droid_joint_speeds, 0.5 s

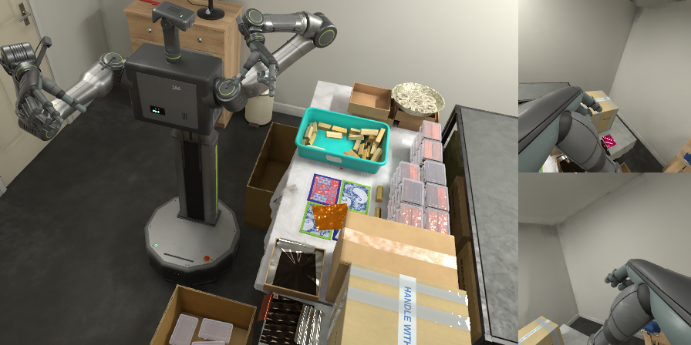R joints 88 23 85 58 -84 54, 707 5 1660, 8 83 -54, 91 16 38, 114, tips 18 -13 147, 25 124 148, 5 125 149, -15 125 145, -33 123 122. L joints 65 144 141 -69 83 -45, 305 402 1584, 76 -15 -64, -25 -96 -7, 83, tips 18 13 147, 18 -124 148, 7 -52 88, -12 -48 79, -26 -46 71. Torso joints 850. Camera 1434 668 2360, -69 -14 -71, -26 96 7

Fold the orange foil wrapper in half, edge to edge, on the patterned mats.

[0.00, 0.00, 0.00, 0.00, 0.00, 0.00, 0.00, 0.000, 0.000, 0.000, 0.000, 0.000, 0.000, 0.000, 0.000, 0.000, 0.000, 0.000, 0.000, 0.000, 0.000, 0.000, -0.19, -0.19, -0.06, 0.17, -0.06, 0.12, 0.28, 0.000, 0.000, 0.000, 0.000, 0.000, 0.000, 0.000, 0.000, 0.000, 0.000, 0.000, 0.000, 0.000, 0.000, 0.000, 0.000]
